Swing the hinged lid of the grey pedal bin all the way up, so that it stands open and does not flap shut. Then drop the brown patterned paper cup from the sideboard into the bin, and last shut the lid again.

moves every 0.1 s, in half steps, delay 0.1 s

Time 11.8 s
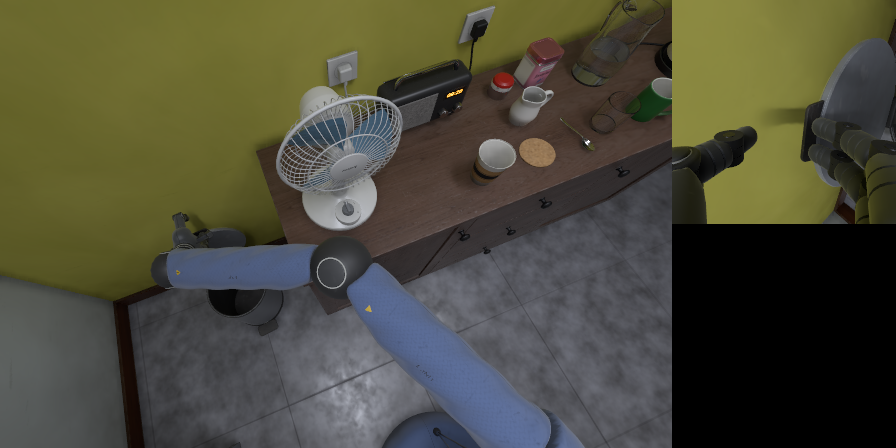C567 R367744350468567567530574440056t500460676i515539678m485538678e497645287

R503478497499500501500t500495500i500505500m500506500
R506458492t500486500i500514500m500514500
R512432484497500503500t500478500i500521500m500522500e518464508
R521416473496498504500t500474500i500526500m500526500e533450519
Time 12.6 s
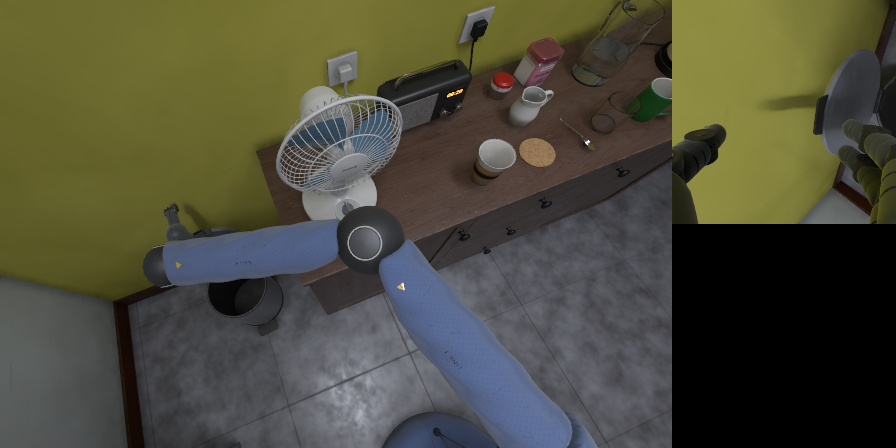C567 R375721341463569562530572437124t500426677i515572678m485572678e509628294

R561420442489490502500
R561424439489490499500e569460529
R563424441486490499500e569460526
R563424441486490499500e571466525
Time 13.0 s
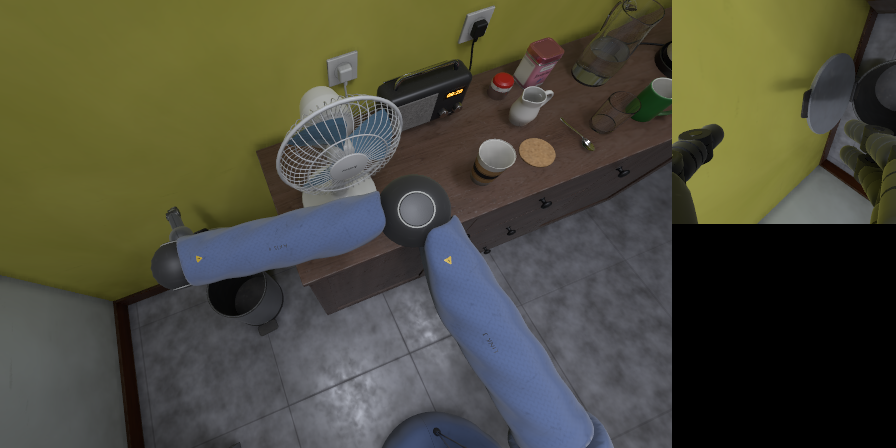C567 R388704328457573553533567434127t500424677i515574678m485574678e527618303

R567426443486490499500e575474527
R567426443486490502500e577480525
R568426444484488501500e578482524
R569428446484488501500e581488524
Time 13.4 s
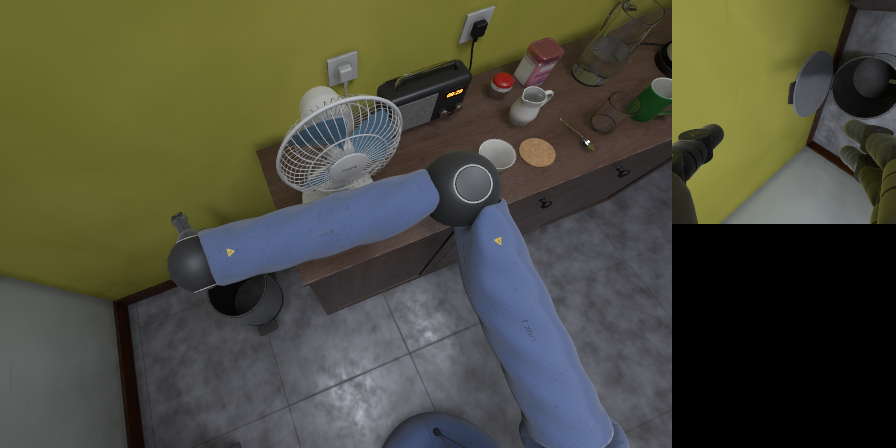C567 R403687315452577541538561430127t500424677i515574678m485574678e548609309

R574430447483488502500e582490523
R575430449482488500500
R578430452480486502500
R579432453480486502500
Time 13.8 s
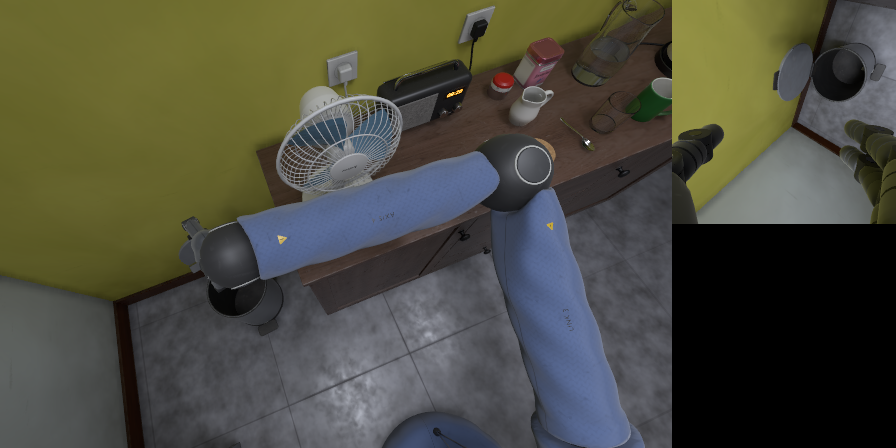C567 R419672304447580527543553427127t500424677i515574678m485574678e567608314

R581434459479486503500
R583434460479486503500e592518519
R587436465476486503500e597524518
R591438467474486504500e598534516
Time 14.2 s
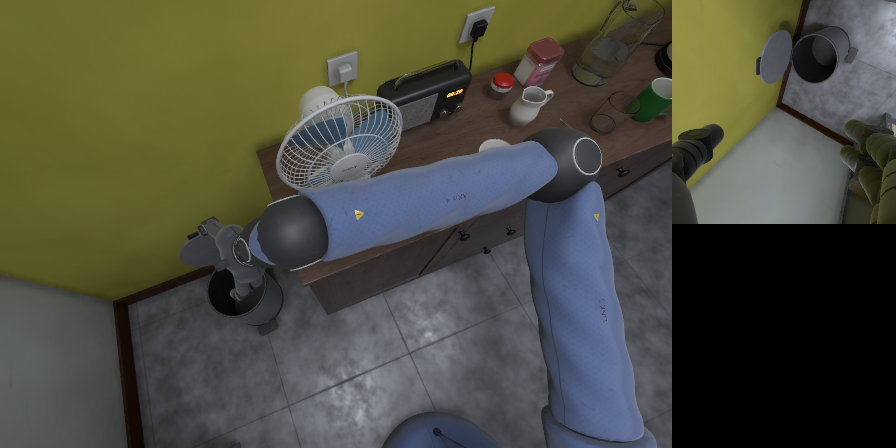C567 R437659296442581509549543424127t500424677i515574678m485574678e587611318

R594442472473484506500e601548517
R596444478471484507500e600556515
R599446484471484507500e600562512
R600448488470484508500e596566508
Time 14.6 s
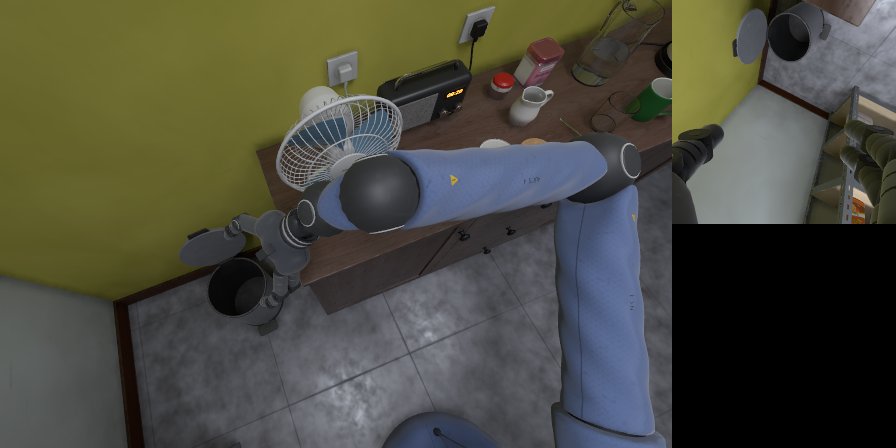C567 R457647291438577487555531422127t500424677i515574678m485574678e608621321

R602456494468484507500e596574505
R603458498470484508500e595578501
R606462504468486510500e595582495
R607466508470488511500
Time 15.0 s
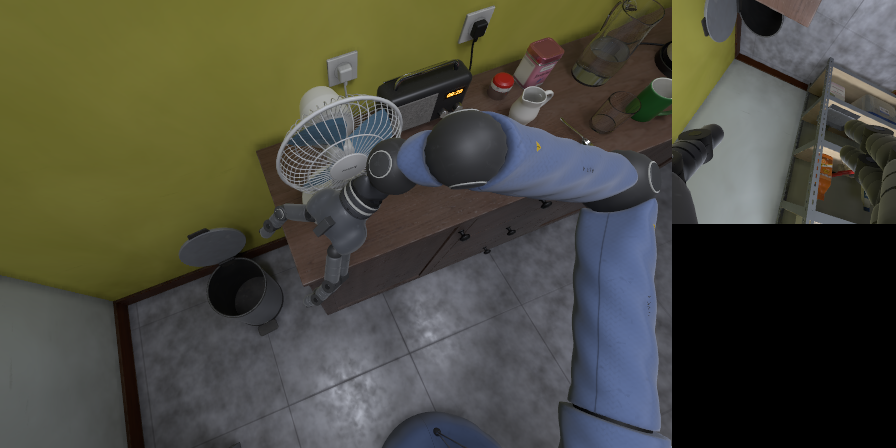C567 R479638290435568465561518423127t500424677i515574678m485574678e628637321

R610472514471490510500
R608478518472492511500
R608482524474496513500
R610488530475498514500
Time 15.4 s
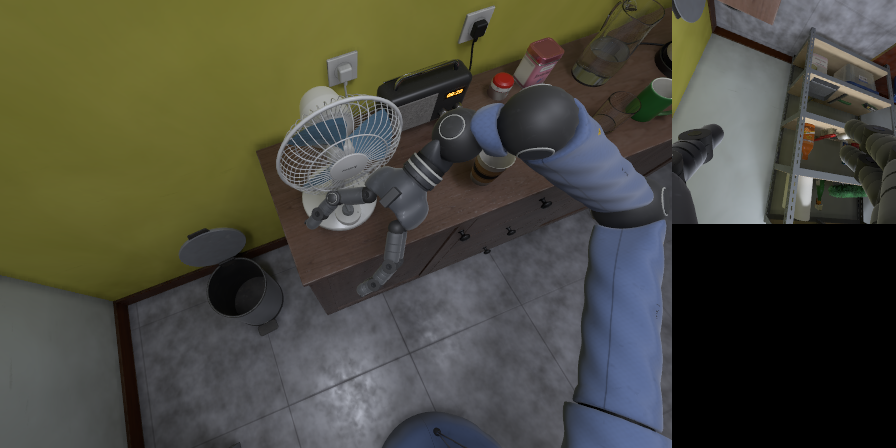C567 R499634293432555451563510423127t500424677i515574678m485574678e642651319

R609494534478502514500
R607500538478506514500e571604460
R604508541482510516500e566606457
R602514545485512516500e561608451
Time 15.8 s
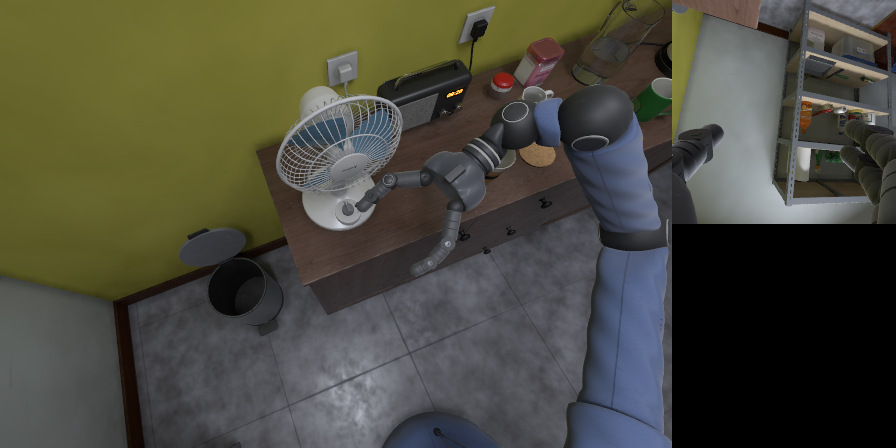C567 R525633302424537447558504419127t500424677i515574678m485574678e661677309

R601518546486516515500e557604446
R598520549489520515500e553598442
R594526550492524512500e548590440
R592528552494526511500e546580440
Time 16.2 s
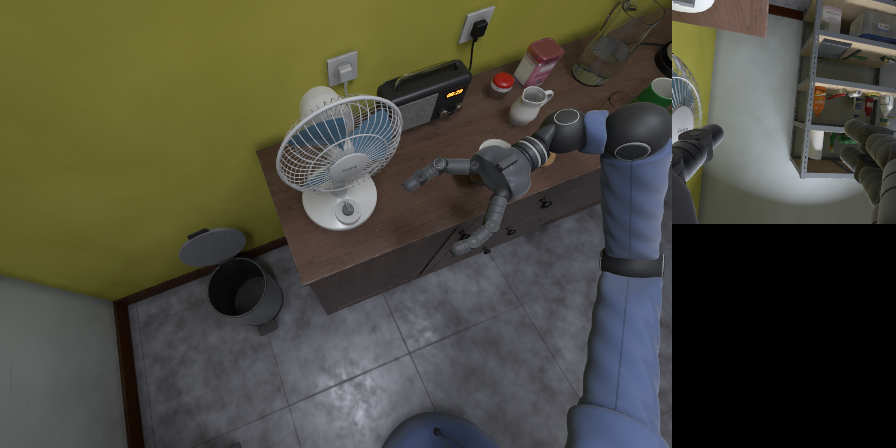C567 R546638313413524457545503411127t500424677i515574678m485574678e672699297

R592528552495526507500e541568441
R591530553496526504500e538556444
R588532550497528503500e537546445
R587534551499528499500e538536447
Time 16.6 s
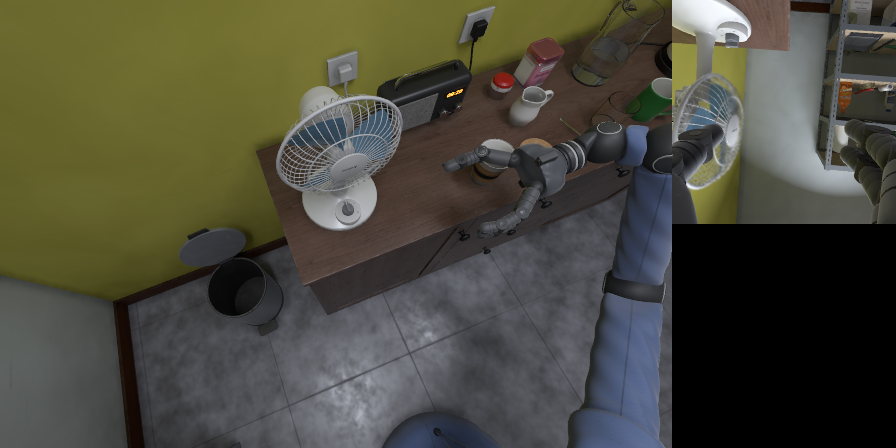C567 R563644324406519472529502404127t500424677i515574678m485574678e679710288

R587532551499530496500e544520447
R587530551497530494500e554506443
R588530550496530490500e560492441
R588532550496530487500e561482442
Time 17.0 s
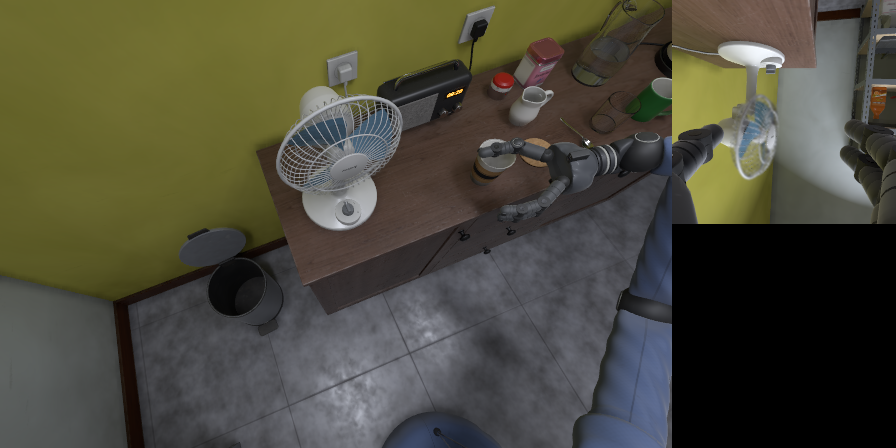C567 R582652336402521493507499400127t500424677i515574678m485574678e688715276

R585530550498530486500e560474444
R585530550498532483500e557468446
R587530548497532479500e556456449
R585530547496532477500e554450452
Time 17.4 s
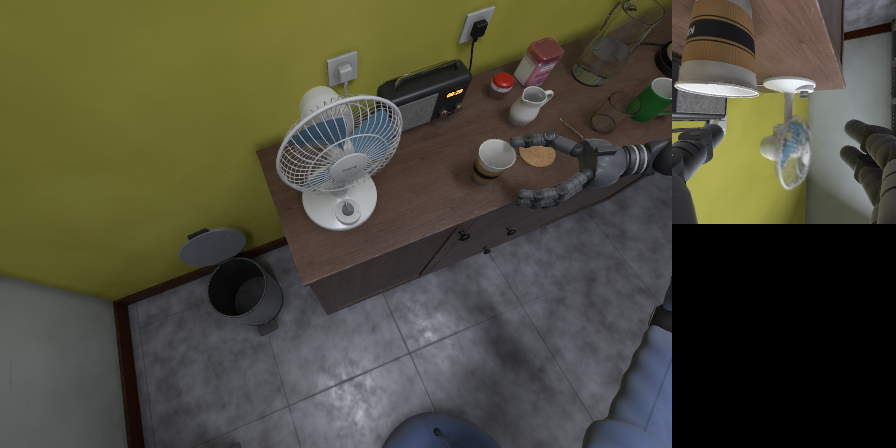C567 R604660349407534516482498402127t500424677i515574678m485574678e703708261

R578526545497530479500e546450459
R569522540497526479500e540450464
R551516530498520483500e539446465
R533510519498514489500e536448465
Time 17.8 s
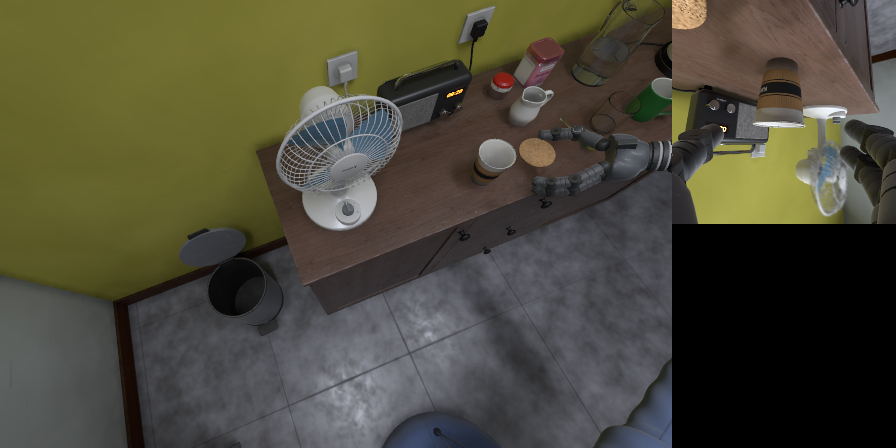C567 R620665358417547531464499407127t500424677i515574678m485574678e713697253

R514504509499508493500e522466477
hold
R496498501
hold
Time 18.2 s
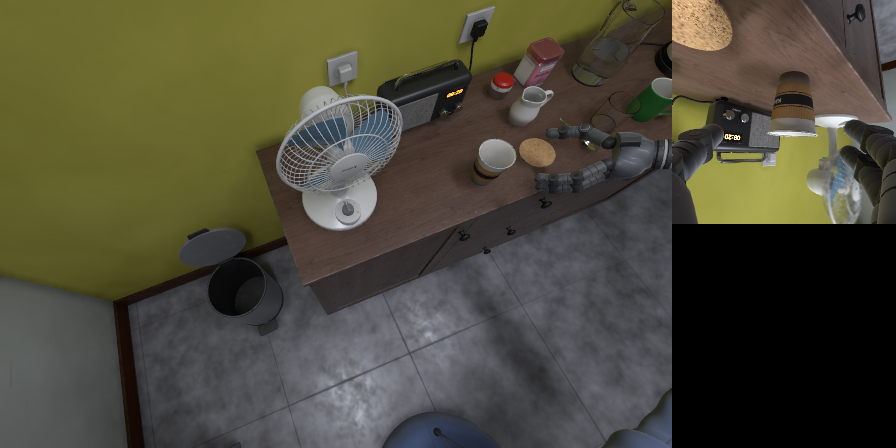C567 R622666360420549534461500408127t500424677i515574678m485574678e715692250

hold
hold
R496498498
R493498498
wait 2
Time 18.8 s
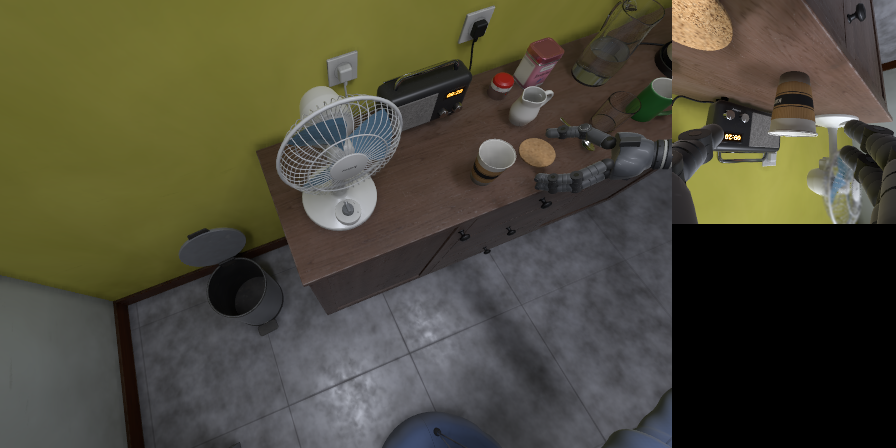C567 R622666360420549534461500408127t500424677i515574678m485574678e715692250

hold
R483504502t500507500i500496500m500496500e506490492
R464512505e512478486
R444522507i500496500m500495500e515470484
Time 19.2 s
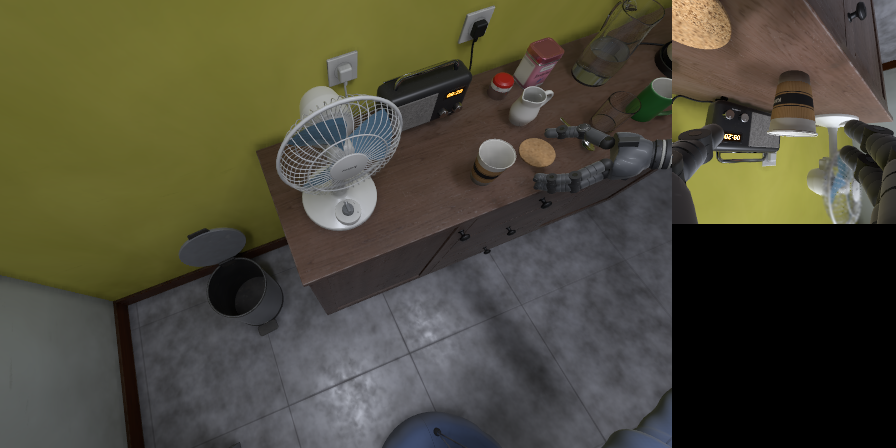C567 R621667360420549534461500408126t500425677i515573678m485573678e716691250

R433530509i500496500m500495500e506482497
R430532512i500496500m500495500
R435530515t500501500i500496500m500495500
R445526514t500502500i500495500m500495500
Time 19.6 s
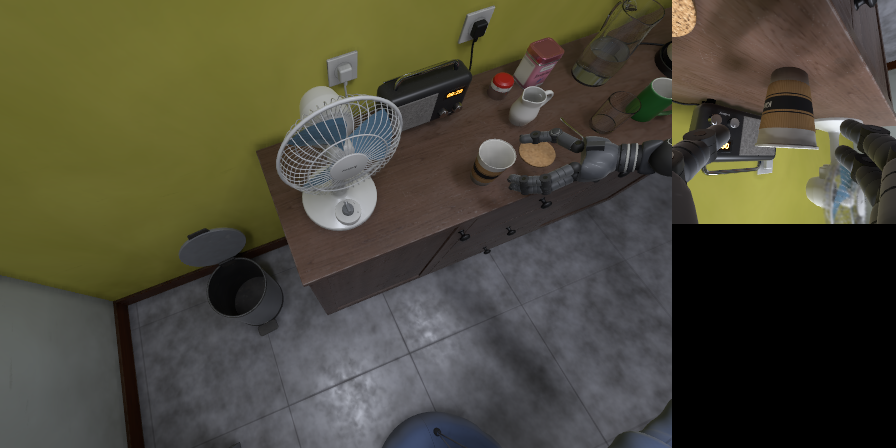C567 R608673362420550534461500408114t500431677i515568678m485567678e717687249

R453522513t500503500i500495500m500495500
R460520512t500503500i500495500m500495500
R467514511t500504500i500495500m500495500e486514518
R481508506i500495500m500495500
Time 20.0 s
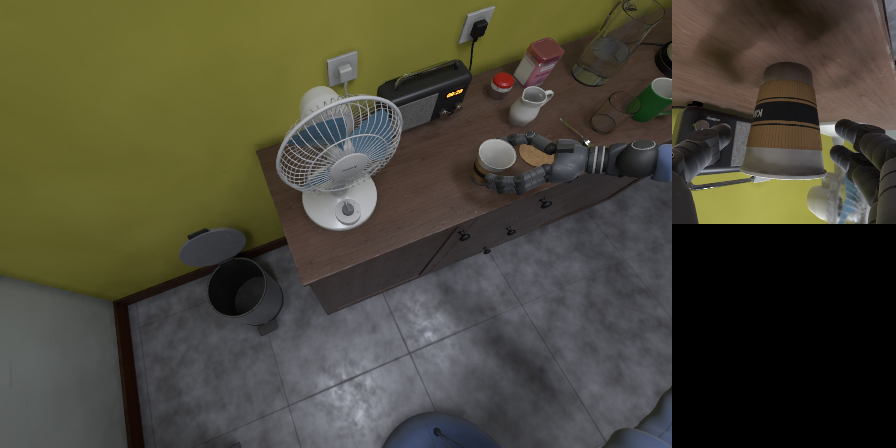C567 R597679366420549534461500408105t500434677i515562678m485561678e713690255

Rt500504500i500495500m500495500
Rt500504500i500495500m500495500
Rt500504500i500495500m500495500
Rt500504500i500495500m500495500
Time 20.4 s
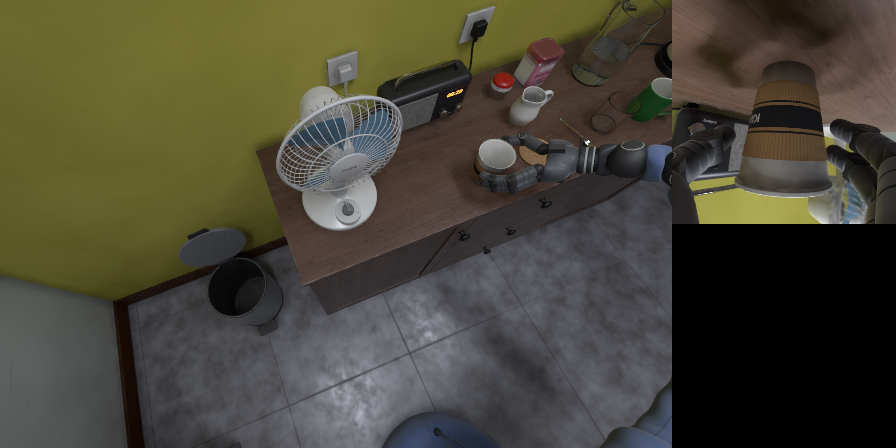C567 R595680366420549534461500408097t500438677i515557678m485556678e713690255

Rt500504500i500495500m500495500
Rt500504500i500495500m500495500
Rt500504500i500495500m500495500
Rt500504500i500495500m500495500
